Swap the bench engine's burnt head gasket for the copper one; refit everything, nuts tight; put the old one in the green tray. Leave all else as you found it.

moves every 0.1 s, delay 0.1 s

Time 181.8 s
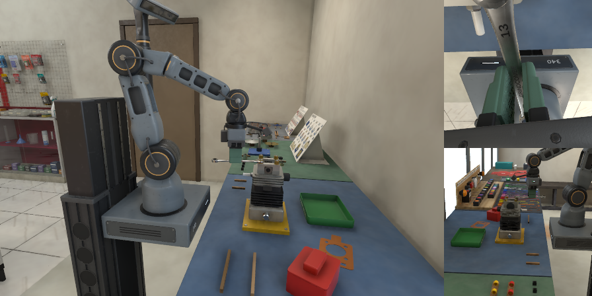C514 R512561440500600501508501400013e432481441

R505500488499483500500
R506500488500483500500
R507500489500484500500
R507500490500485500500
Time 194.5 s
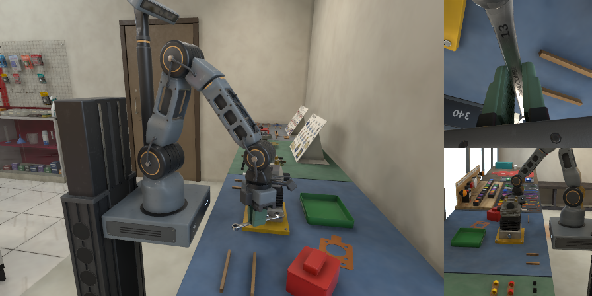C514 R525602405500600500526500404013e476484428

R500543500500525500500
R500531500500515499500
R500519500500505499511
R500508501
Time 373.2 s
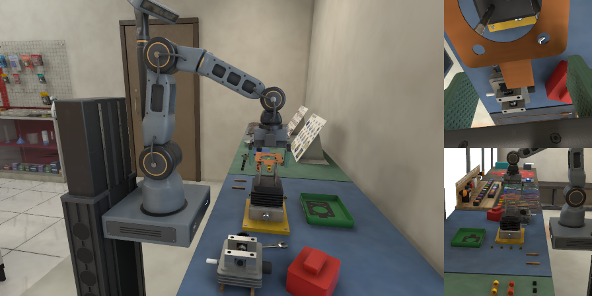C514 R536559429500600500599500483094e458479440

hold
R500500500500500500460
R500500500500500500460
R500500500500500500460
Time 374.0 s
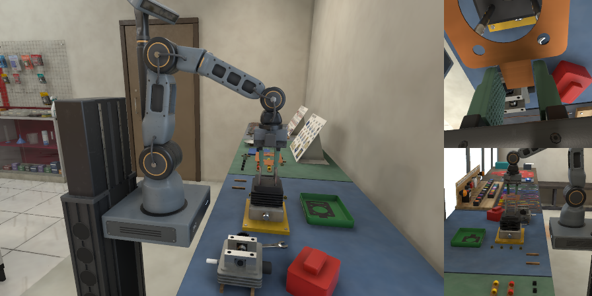C514 R536559429500600500599500483028e458479440

hold
hold
R500500500500500500495
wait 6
R501498501
R501497502
R502497504
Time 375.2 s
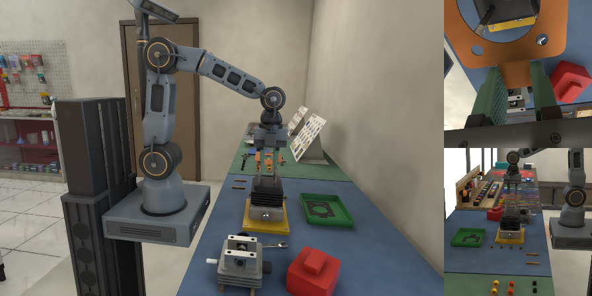C514 R537559430500600500599500483027e458479440

R502499506
R502500505
hold
hold
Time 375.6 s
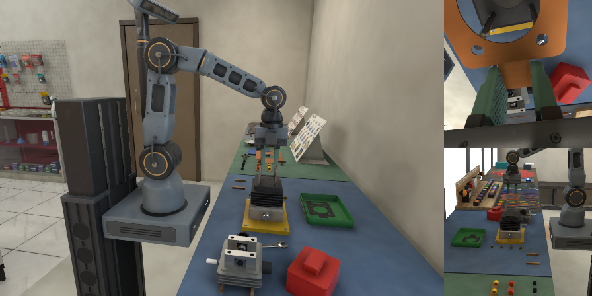C514 R537559431500600500599500483027e458479440

hold
R499502499
R499504499
R499505500
R500504500
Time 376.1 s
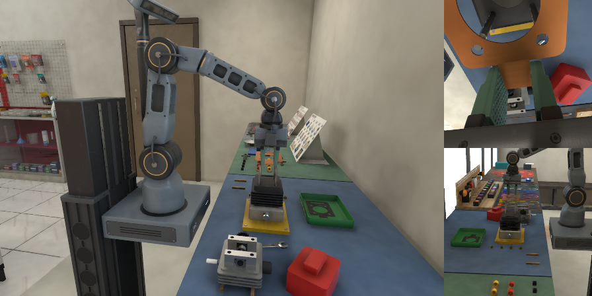C514 R537560431500600500599500483027e458479440

R500504500
hold
hold
hold
R500510500
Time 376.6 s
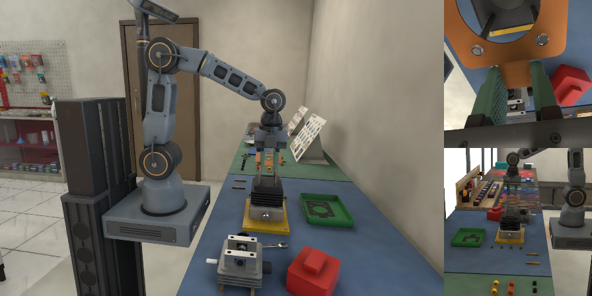C514 R537561431500600500599500483027e458479440

R500520500
R500526500
R500525500
R500525500
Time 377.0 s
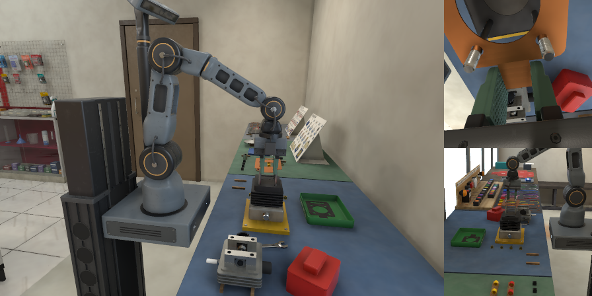C514 R537570431500600500598500483027e463480440

R501524500
R500520500
R500515500
R500512500
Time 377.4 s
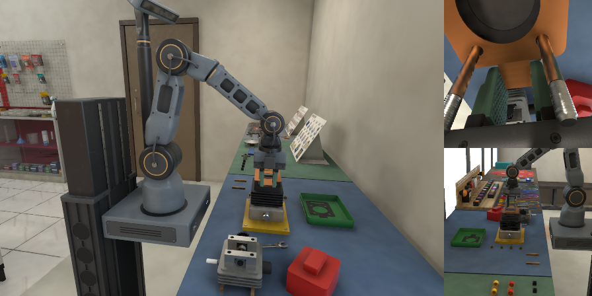C514 R537579431500600500598500483027e467481439

R500509500500500500519
hold
R500501500
hold
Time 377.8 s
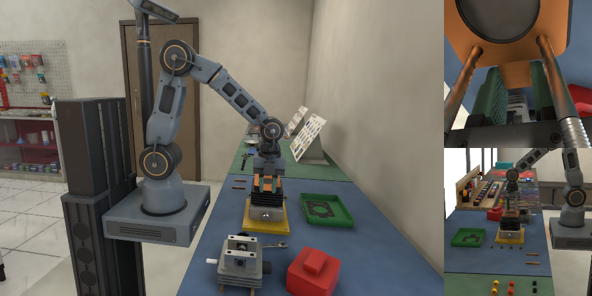C514 R537582431500600500598500483031e469481439

hold
hold
hold
hold
R500494499
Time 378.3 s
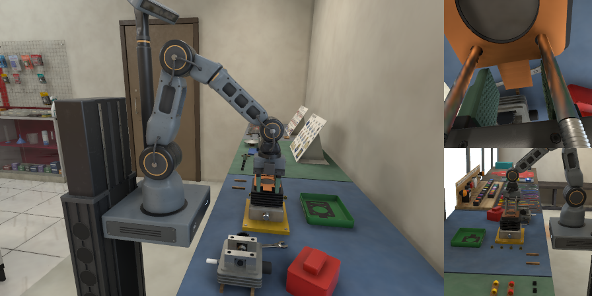C514 R537582431500600500598500483046e469481439

R498489497500500500508
R492488484
R486491469500500501518
R480498458
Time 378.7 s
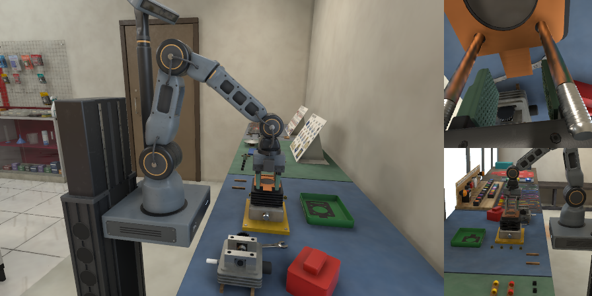C514 R534577425500600500599500483061e465480438

R478504453500500500513
R476507450
R475509448500499500511
R475510448
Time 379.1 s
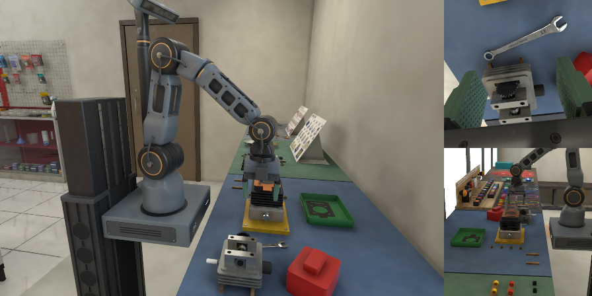C514 R525579407500600500599500483078e462480435

R476510448499500501511
R476509448
R477509451
R485506468500500500500
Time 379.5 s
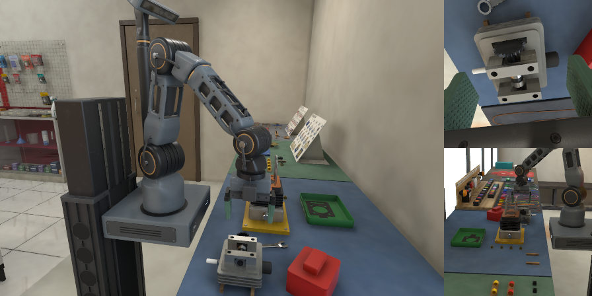C514 R514583382500600500599500483094e465481428

hold
hold
hold
R500511501
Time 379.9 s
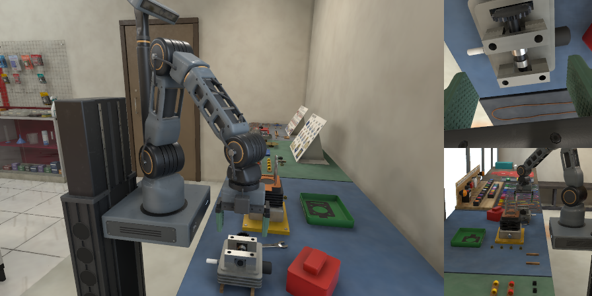C514 R513584380500600500599500483094e465482427

R501523502499499500500
R502530501
R501531500
R500527500
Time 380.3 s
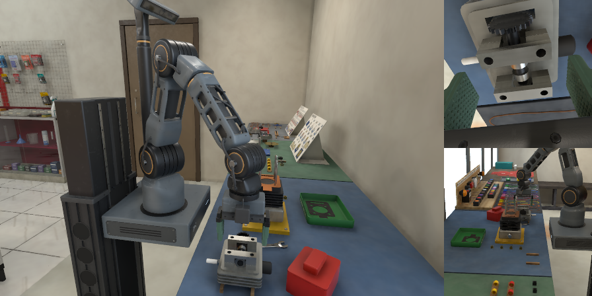C514 R513595380500600500599500484094e471484421

R500522500
R500516500
R500510500
R500505501
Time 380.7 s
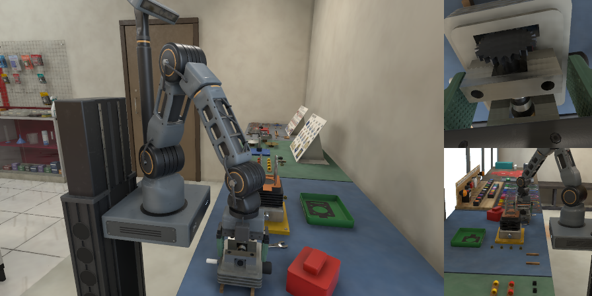C514 R513603380500600500599500484094e475486418

hold
hold
R500501500501500500460
R500501500501500500460
